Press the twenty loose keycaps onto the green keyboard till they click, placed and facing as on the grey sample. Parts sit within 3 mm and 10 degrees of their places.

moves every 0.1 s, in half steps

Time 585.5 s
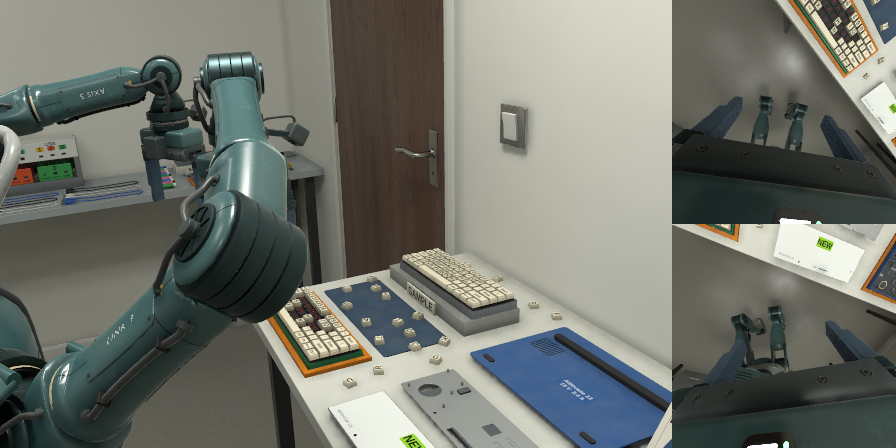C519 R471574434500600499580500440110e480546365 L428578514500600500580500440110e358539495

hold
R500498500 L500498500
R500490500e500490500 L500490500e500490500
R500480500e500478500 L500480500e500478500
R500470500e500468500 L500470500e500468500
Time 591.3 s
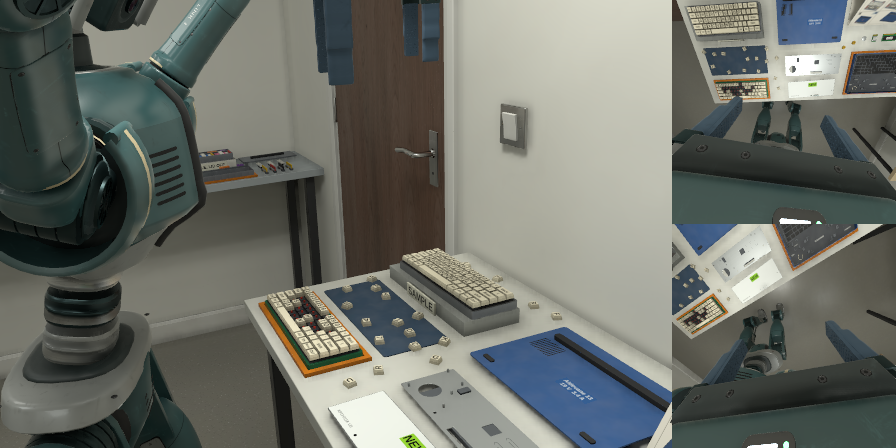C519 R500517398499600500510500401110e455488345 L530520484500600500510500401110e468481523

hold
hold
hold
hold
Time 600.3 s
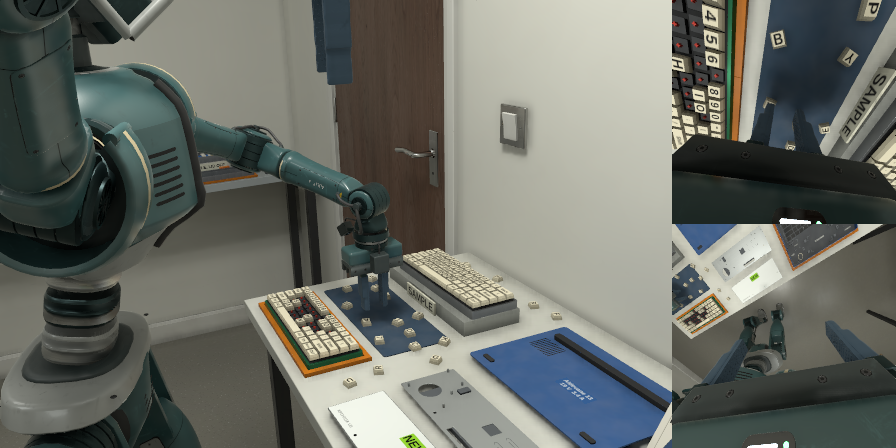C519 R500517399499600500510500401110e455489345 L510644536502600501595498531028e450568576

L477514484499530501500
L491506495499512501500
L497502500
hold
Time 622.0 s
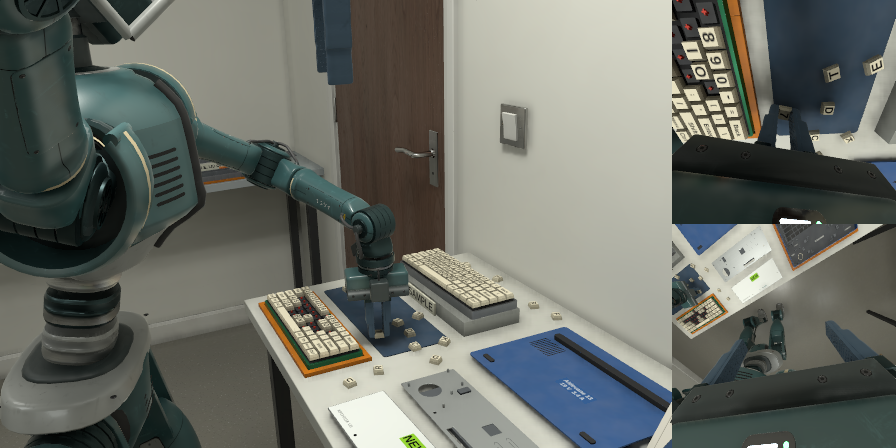C519 R500517399499600500510500401110e455489345 L511646516501600500600499510016e460574566

L467448524500490500500
L438464549500480500500
L415488569499472501500
L412506569499472501500
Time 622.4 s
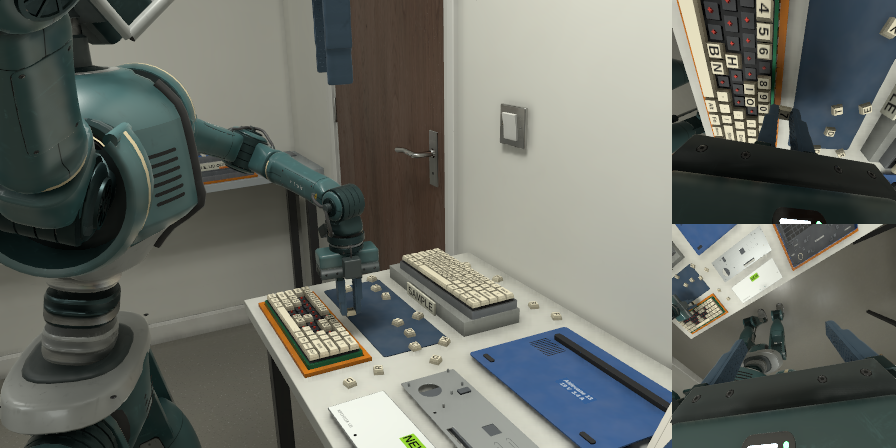C519 R500517399499600500510500401110e455489345 L497640527501600500597499526016e448568577

L426514557501476501500
L452514537501484501500
L475510521500492500500
L489506509500496500500
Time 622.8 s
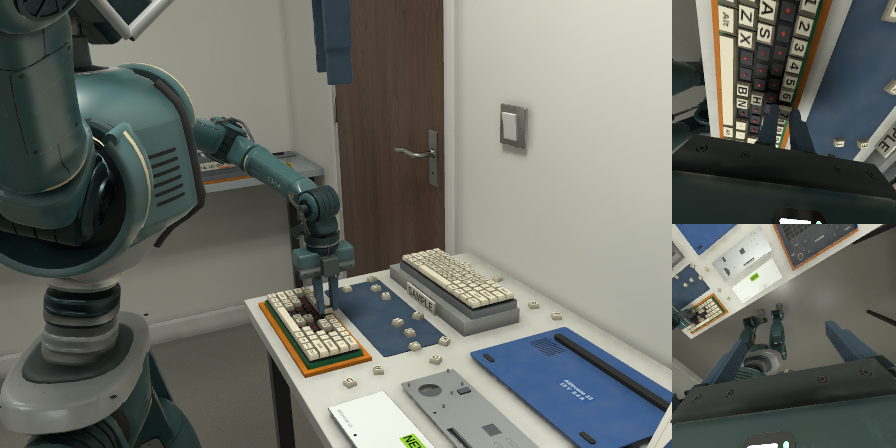C519 R500517399499600500510500401110e455489345 L487642534501600501593499536016e436564583

hold
L500500500
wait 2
L500504500
L500508500
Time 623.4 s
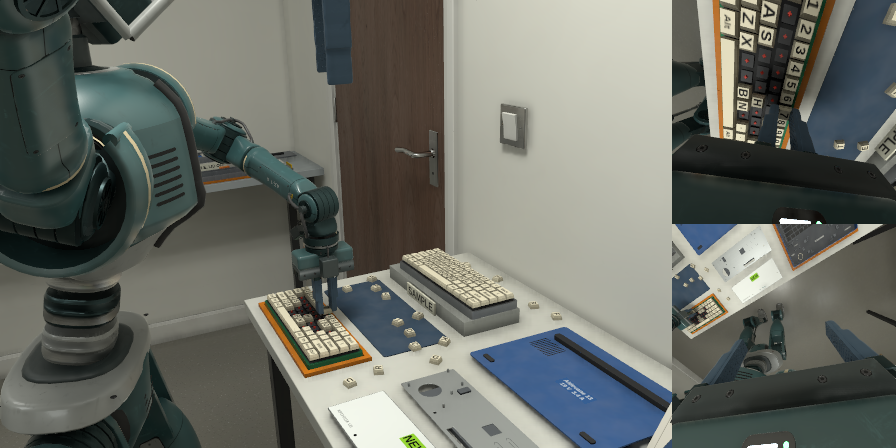C519 R500517399499600500510500401110e455489345 L487642534501600501593499536016e436564583

L500512500
L500512500
L500508500
hold
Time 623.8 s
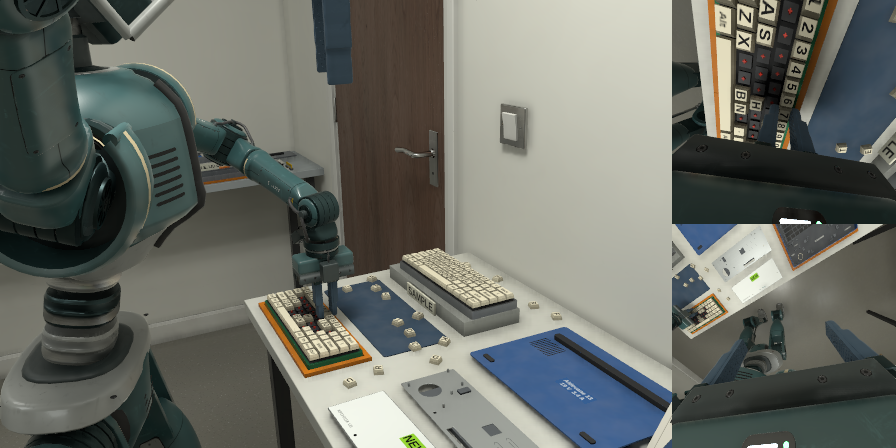C519 R500517399499600500510500401110e455489345 L487645534501600501593499536016e436565583

hold
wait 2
L500500500500500500510
L500500500500500500504
L500496500
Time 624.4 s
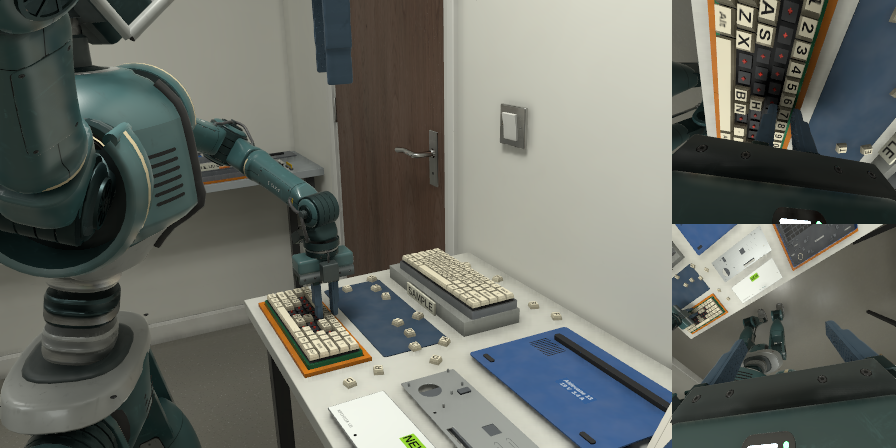C519 R500517399499600500510500401110e455489345 L487645534501600501593499536020e436565583

L500486500
L501486501
L500492500
L500498500
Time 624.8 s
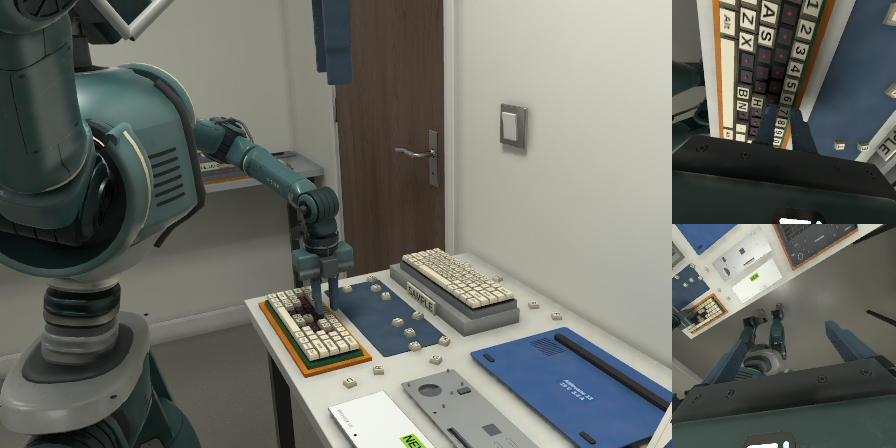C519 R500517399499600500510500401110e455489345 L487642534501600501593499536020e436564583

hold
hold
L500500500500500500486
hold
hold
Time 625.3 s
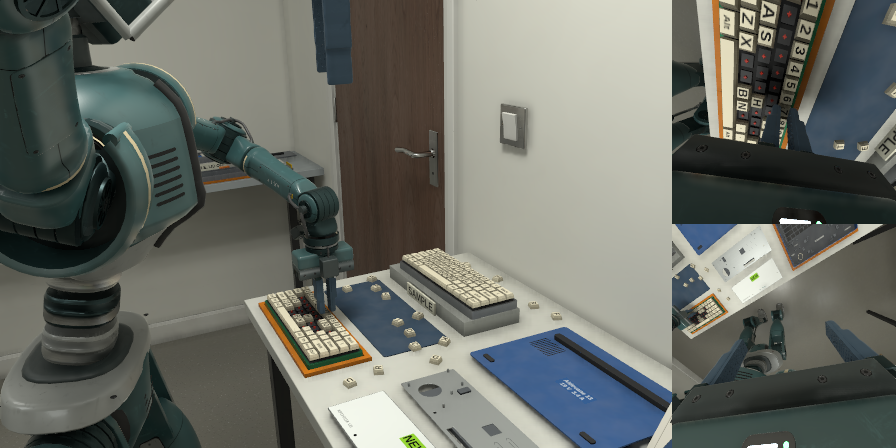C519 R500517399499600500510500401110e455489345 L487642534501600501593499536007e436564583

hold
L500502500
L500506500
L500510500
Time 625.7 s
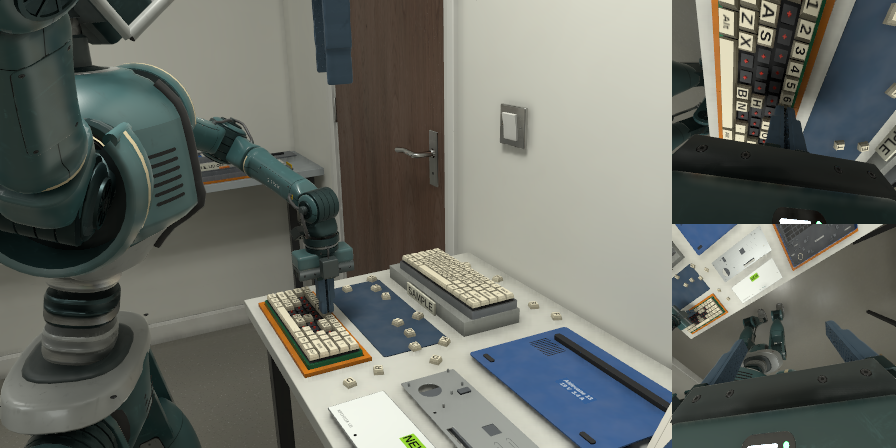C519 R500517399499600500510500401110e455489345 L487643534501600501593499536003e436564583

L500512500
L500516500
L500522500e506504497
L500524500e508502497
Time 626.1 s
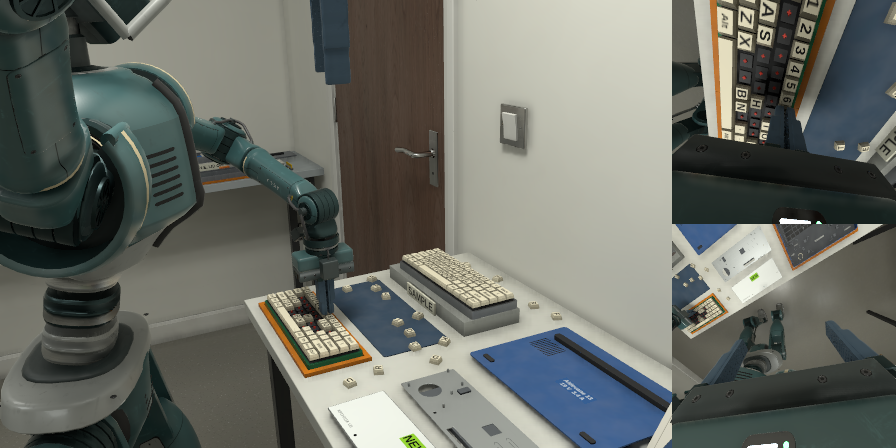C519 R499517398499600500510500401110e455488345 L487643534501600501593498536003e436564583

Le501506499
L500514500
L500500500
L500494500
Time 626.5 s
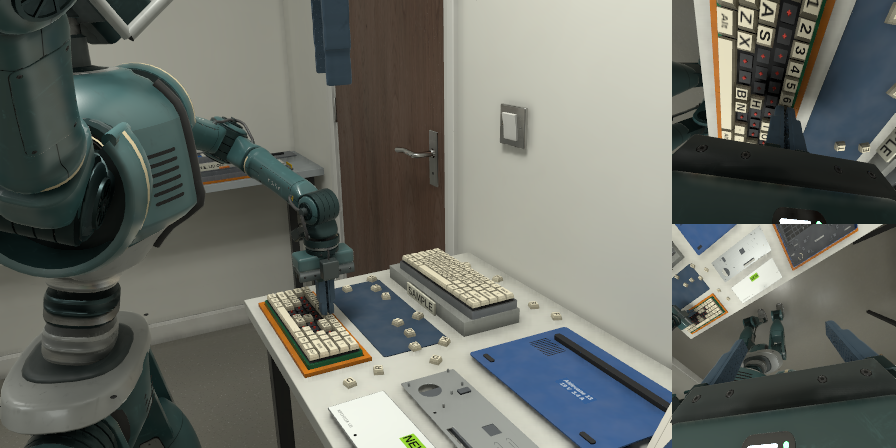C519 R500517399499600500510500401110e455489345 L487643534501600501593499536003e437564583

L500492500
hold
hold
hold
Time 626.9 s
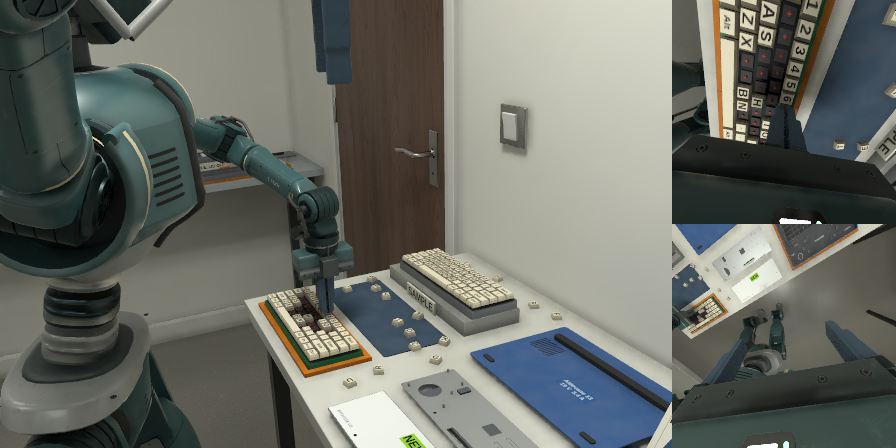C519 R500517399499600500510500401110e455489345 L487642534501600501593499536003e436563583

L504492517500500500525
L510486539500498500500
L520486576500494500500
L529492611500494500500
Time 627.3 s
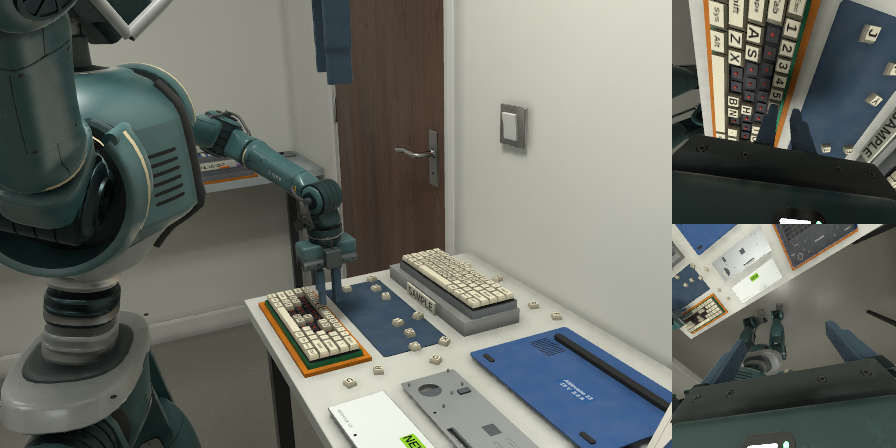C519 R500517399499600500510500401110e455489345 L490640543501600501592499538023e433559585

L532504625500494500500
L530516620500492500500
L525528599500494500500
L519534574500496500500
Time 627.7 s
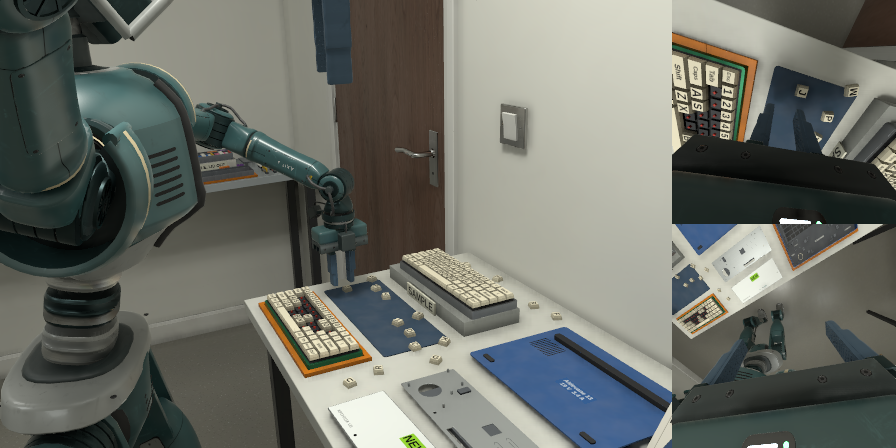C519 R500517399499600500510500401110e455489345 L496643569501600501590499543028e430557586

L510526542
L505514518
L502506504
hold
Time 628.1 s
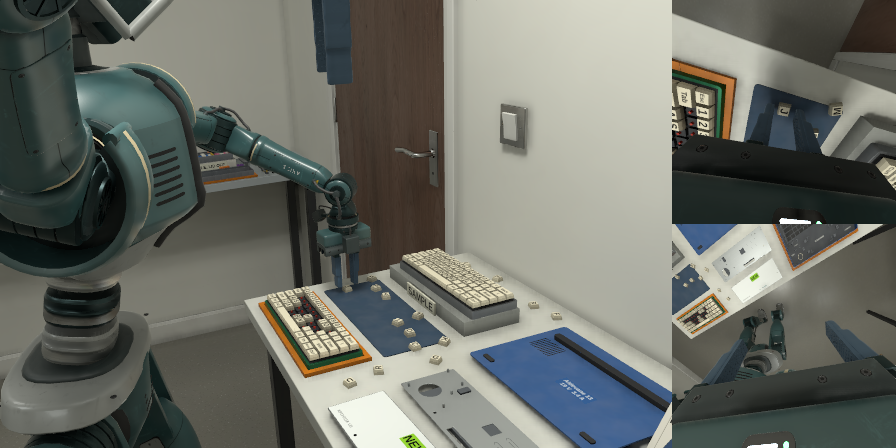C519 R500517399499600500510500401110e455489345 L497647575500600501590499543028e431558586

hold
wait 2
L500510500500498500500
L501518499
L501518499
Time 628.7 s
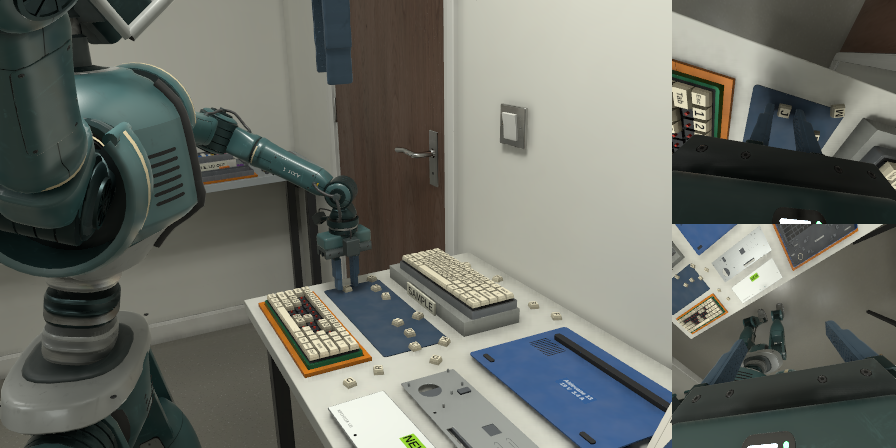C519 R500517399499600500510500401110e455489345 L497649575501600501590499544028e432559585

L500510500
L500504500
L500502500
hold
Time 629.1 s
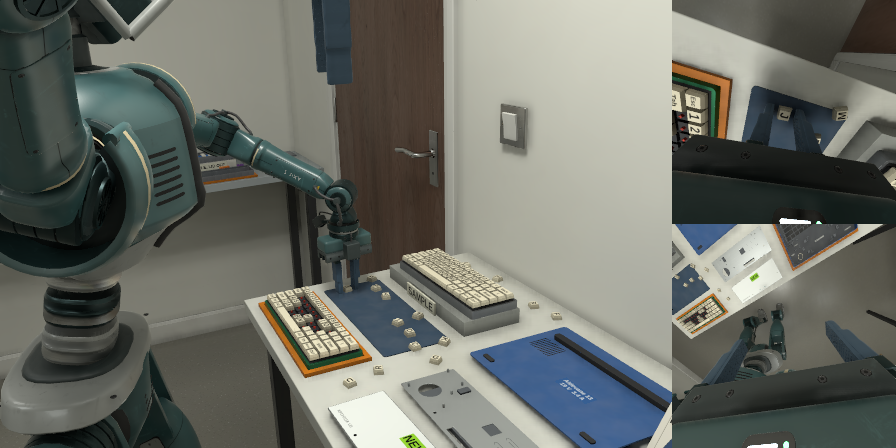C519 R500517399499600500510500401110e455489345 L497650575501600501590499544028e432560585

hold
hold
L500500500500500500482
hold
hold
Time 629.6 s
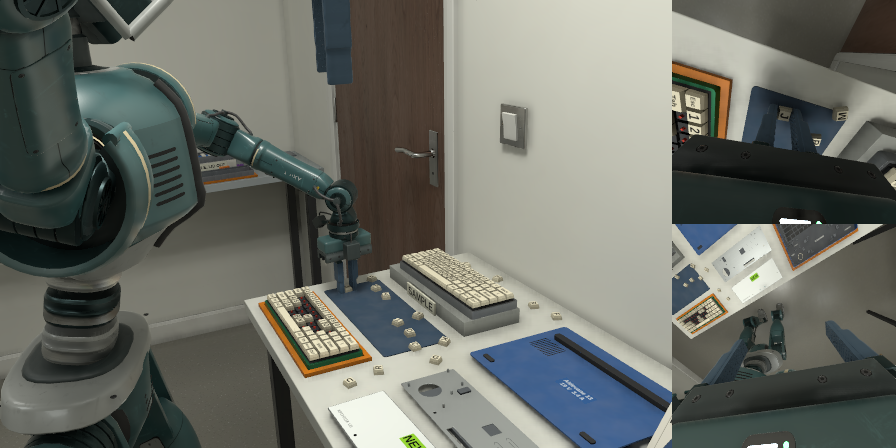C519 R500517399499600500510500401110e455489345 L497650575500600501590499544017e432560585

hold
hold
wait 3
L499486499
L495468490
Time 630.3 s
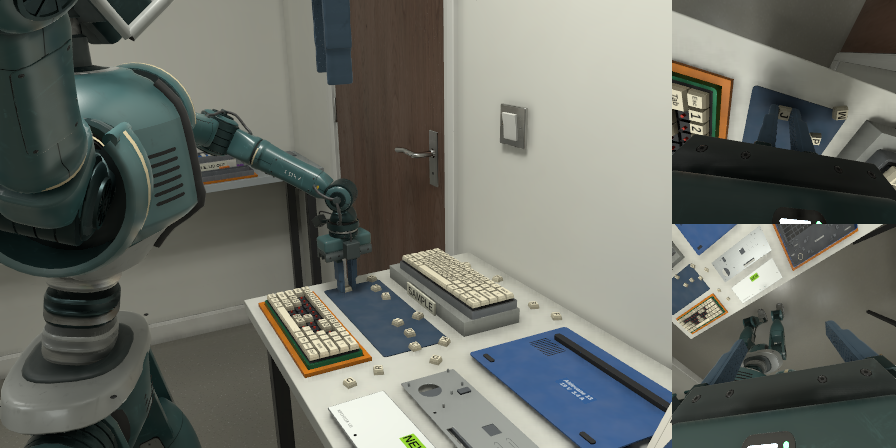C519 R500517399499600500510500401110e455489345 L497649575500600501590499544017e432559585

L484452458500502500500
L470448423500504500500
L459464397500506500500
L454484382499506501500
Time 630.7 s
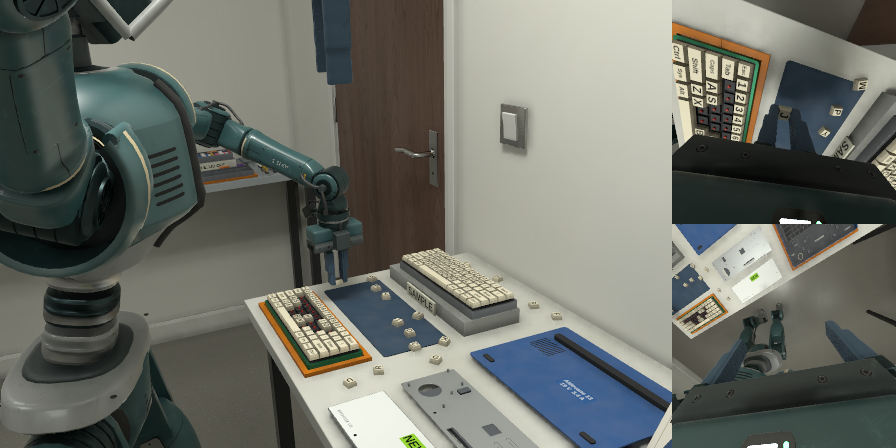C519 R500517399499600500510500401110e455489345 L492639559501600501591498541017e428555587

L452496375499506501500e517516494
L454502379500506500500e526524489
L462510400500506500500e529532486
L470516423e526534483
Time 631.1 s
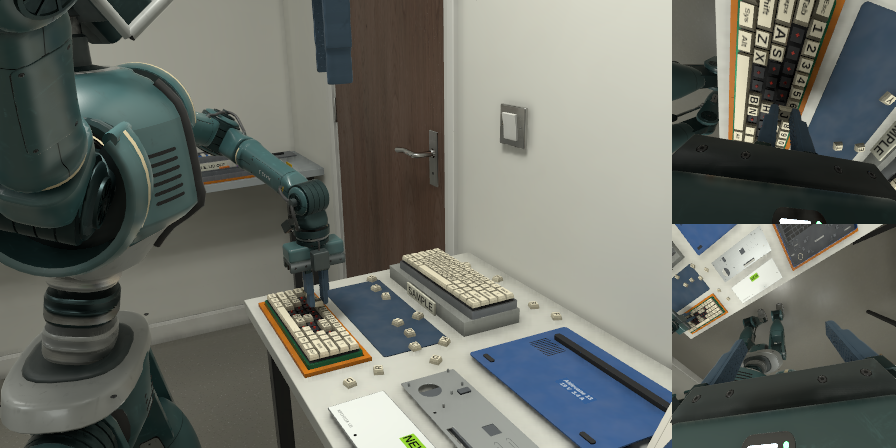C519 R500517399499600500510500401110e455489345 L483639536501600501593498538017e433560585

L482514451499502501500
L491510478
hold
hold
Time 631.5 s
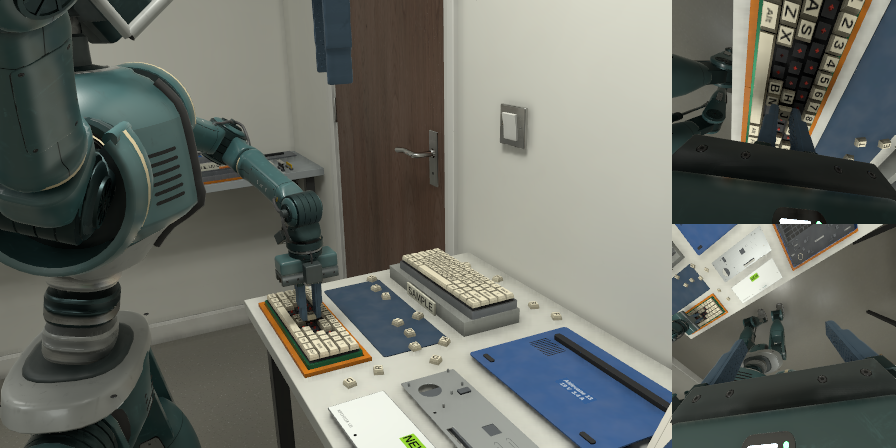C519 R500517399499600500510500401110e455488345 L480642527501600500593499536017e436564583

L500500500
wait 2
L500506500
L503510500
L501508501
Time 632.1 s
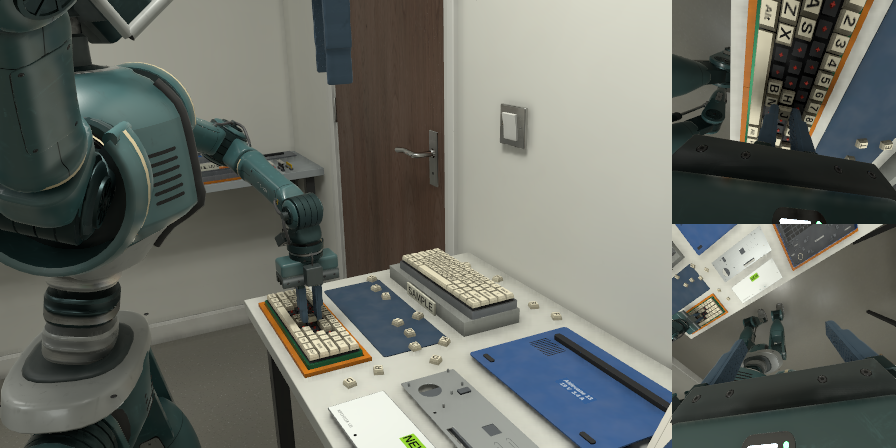C519 R500517399499600500510500401110e455488345 L480643527501600500593499537017e436565583

hold
hold
L500500500
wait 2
L500500500500500500510
L500500500500500500504
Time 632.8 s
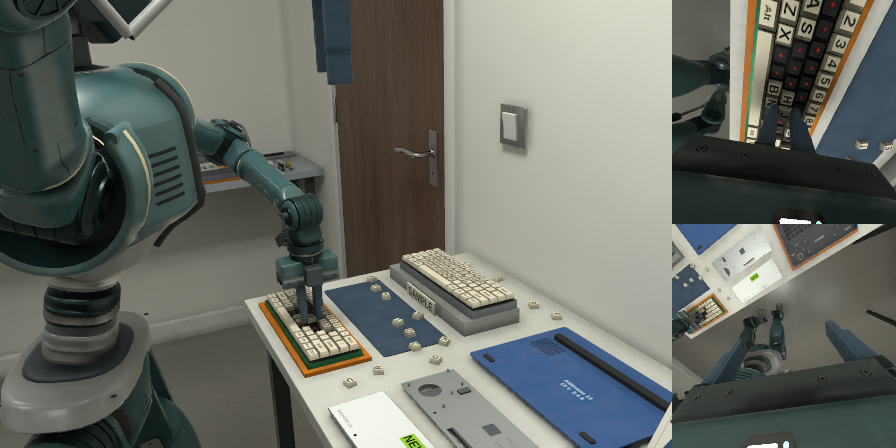C519 R500517399499600500510500401110e455488345 L480643527501600500593499537021e436565583

L500498500
L500494500
L500494500
hold
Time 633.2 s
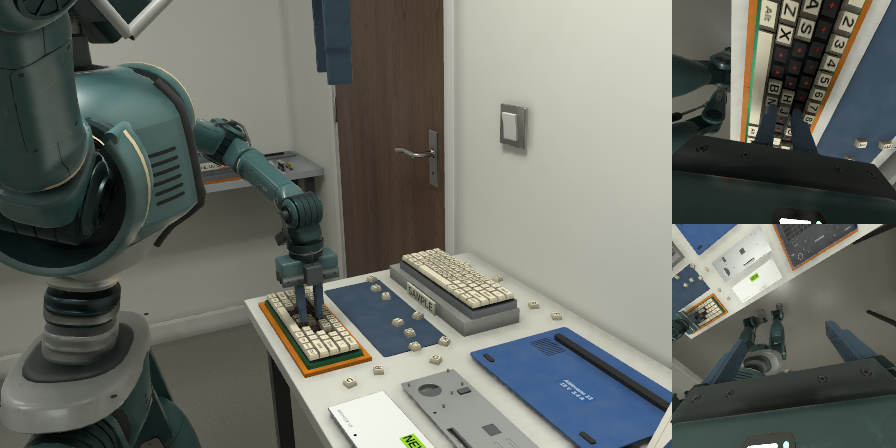C519 R500517399499600500510500401110e455488345 L480642527501600500593499536021e436564583

hold
L500500500500500500486
hold
hold
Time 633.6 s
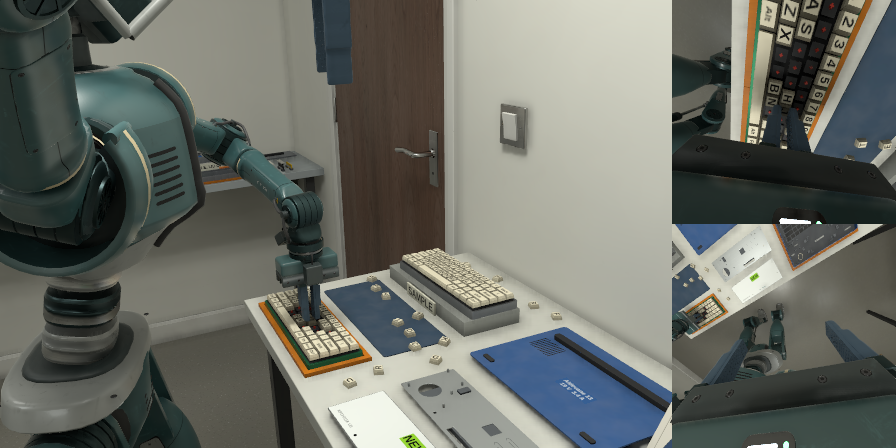C519 R500517399499600500510500401110e455488345 L480642527501600500593499537005e436564583

hold
hold
L500504500
L500508500
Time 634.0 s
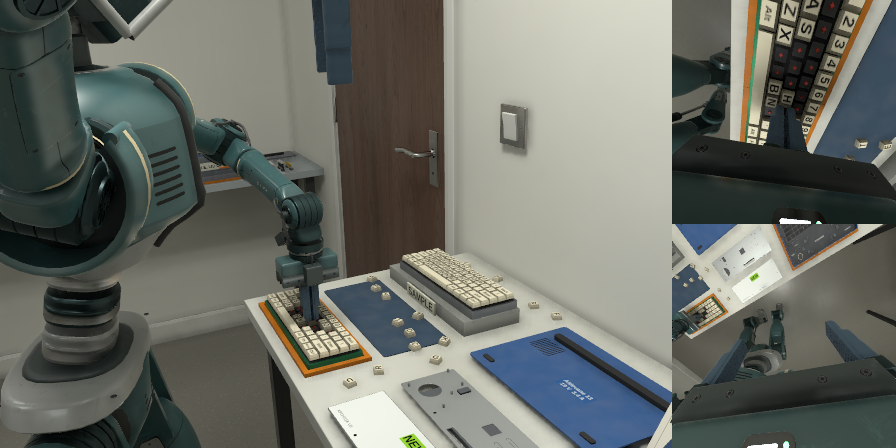C519 R500517399499600500510500401110e455488345 L480643527501600500593499537004e436564583

L500510500
L499514501
L499518501
L499524501500500500500
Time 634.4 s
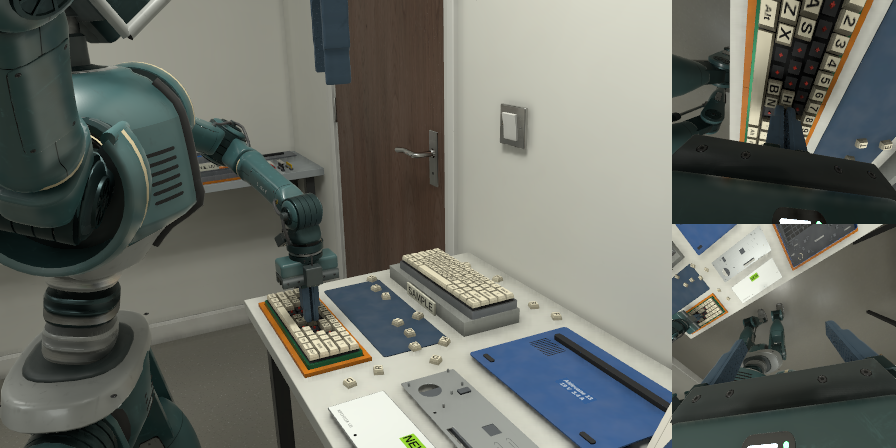C519 R499517398499600500510500401110e455488345 L480643527501600500593499536004e436565583

hold
L499520501
L499508501
L499496501
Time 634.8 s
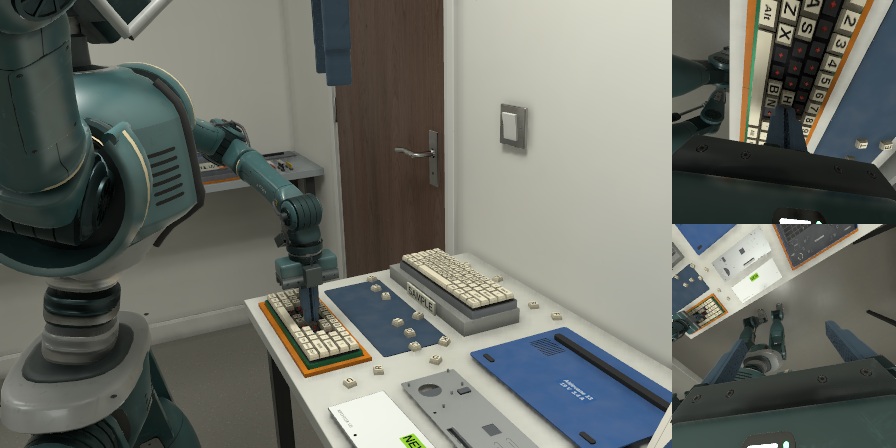C519 R500517398499600500510500401110e455489345 L480643527501600500593499536004e435565583

L499492501
hold
hold
hold
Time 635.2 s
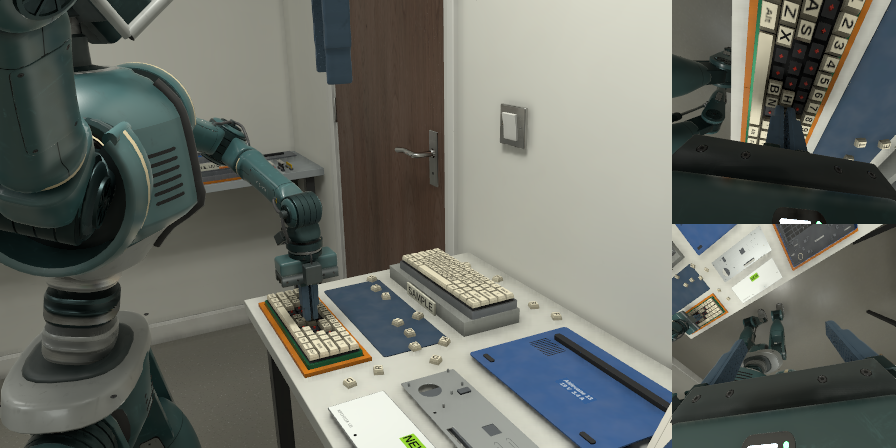C519 R500517399499600500510500401110e455488345 L480642527501600500593499536004e435564583

L508492483500514500524
L515484460500534500500
L527486424500564500500
L539490392500590500500
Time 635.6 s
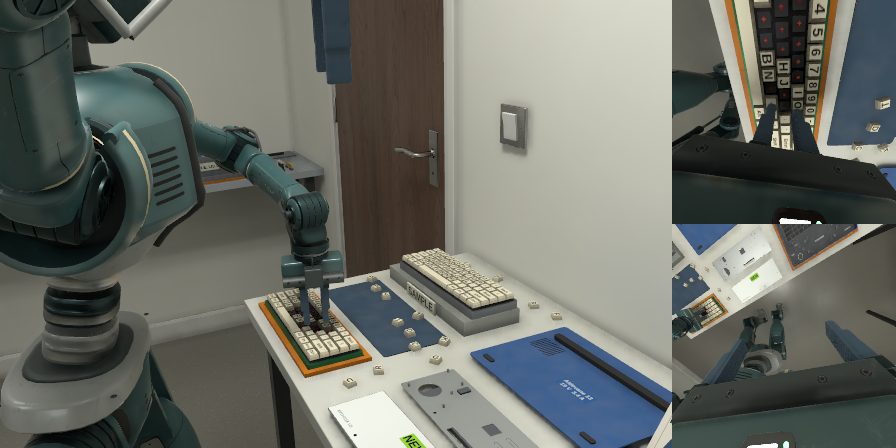C519 R500517399499600500510500401110e455488345 L484640515501600500600499501027e443568579

L547494378500604500500e611536423
L547500378500606500500
L543508385500598500500
L535518399500584500500
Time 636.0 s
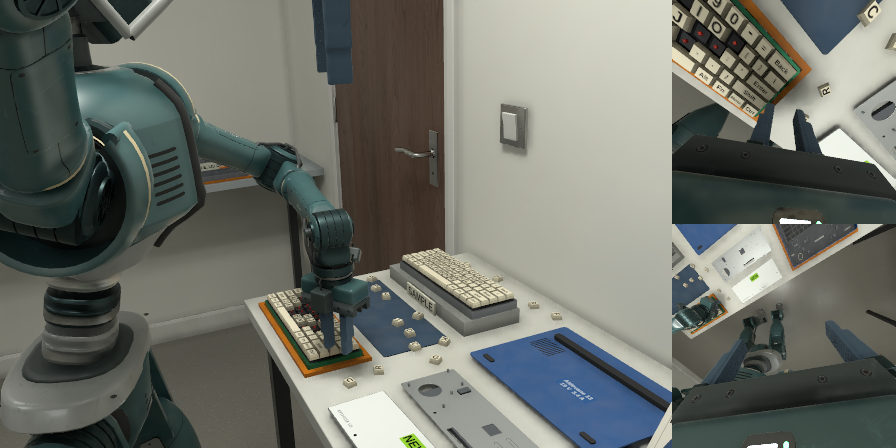C519 R500517399499600500510500401110e455488345 L495641489501600500573500432028e466575561

L525528428499562499500
L517534458499536499500
L508528483500516500500
L501514496
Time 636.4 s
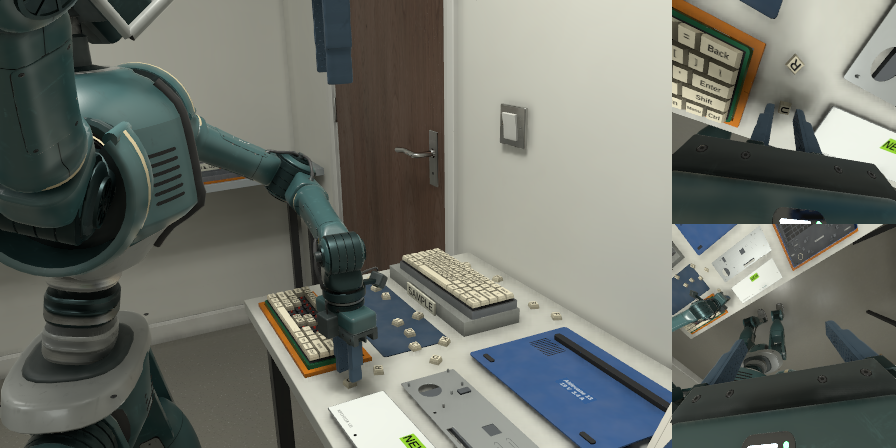C519 R500517399499600500510500401110e455488345 L498647481501600500555500416028e473577550

L500506500499500499500
L500502500
hold
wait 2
L500510500
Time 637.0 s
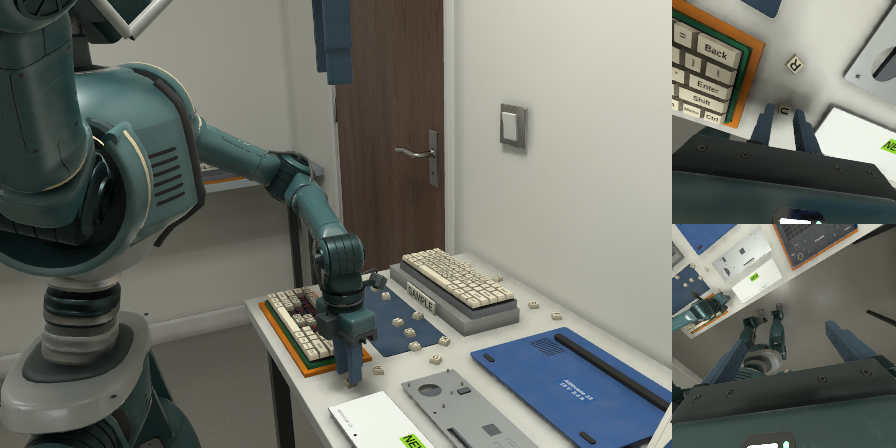C519 R500517399499600500510500401110e455488345 L498647481501600500555499416028e473578550

L499518499
L499518499
L500512500
hold
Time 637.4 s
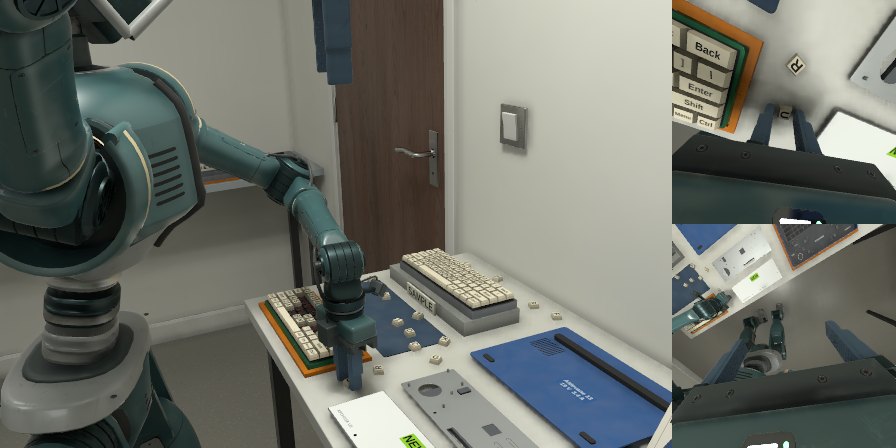C519 R500517399499600500510500401110e455488345 L497651481501600500555499416028e472579550

hold
hold
L500500500500500500482
hold
hold
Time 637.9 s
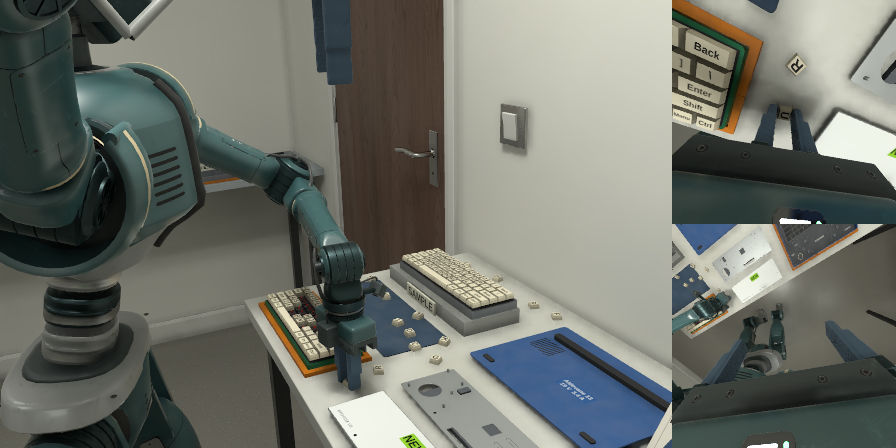C519 R500517399499600500510500401110e455488345 L497651481501600500555499416017e472579550

hold
hold
L500500500500500500492
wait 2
L500486503500498500500
L498468511500490500500
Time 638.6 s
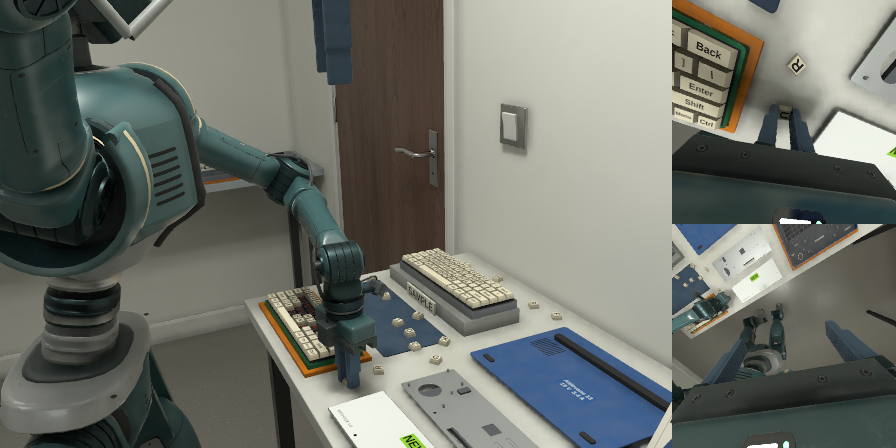C519 R500517399499600500510500401110e455488345 L497650481501600500555499417017e472579550

L488452543500466500500
L478446580499438501500
L472462607499414501500
L465484623501400501500
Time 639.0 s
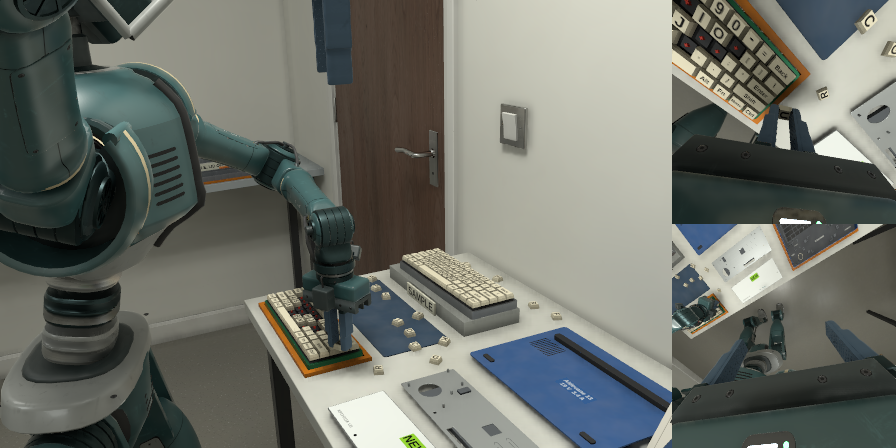C519 R500517399499600500510500401110e455488345 L493640497501600499585498448017e463574565

L466498629501398501500
L467502624500402500500
L470510606500416500500
L478516580500434500500
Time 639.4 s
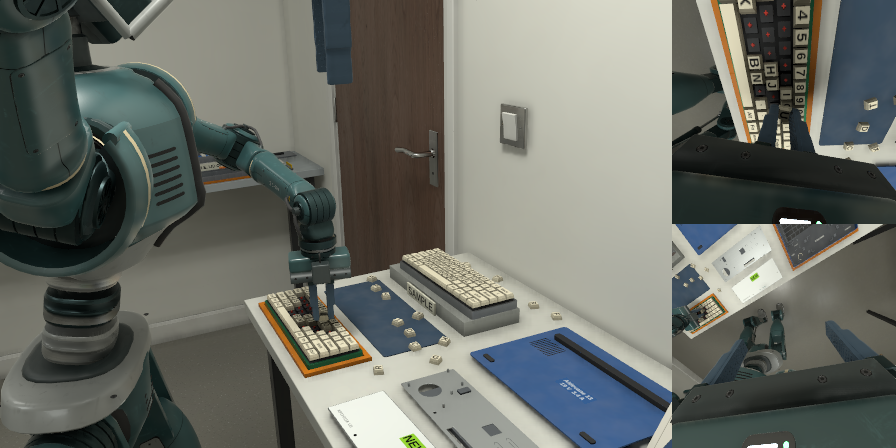C519 R500517399499600500510500401110e455489345 L485640523501600500599499517017e441566581

L488514549500458500500
L495510523501482501500
L498504509501494501500
L500502503
